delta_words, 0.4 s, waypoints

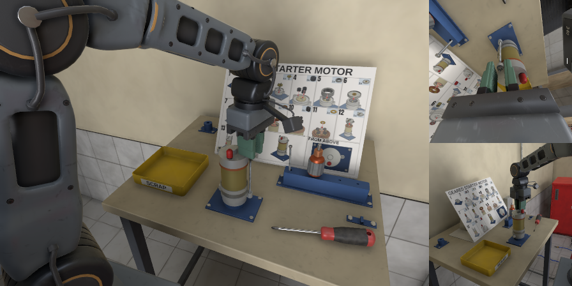R 61 302 475, 0 100 0, -67 0 -74, 17. Base. Camera 471, -3 51 86, 100 6 0

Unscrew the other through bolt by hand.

R right 0 cw 56 B500500500
